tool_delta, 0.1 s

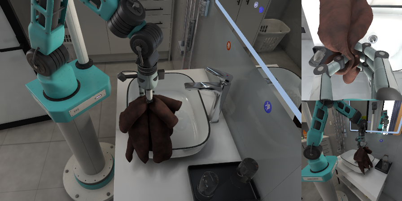R -12 536 511, 0 100 -1, -17 1 99, 10, tips 0 -10 119, 19 9 122, 0 15 123, -19 9 122. Camera 859, 0 73 68, 100 0 0

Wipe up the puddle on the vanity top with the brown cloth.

R497553499499500498490t500520489i500489495m500484493r500489495
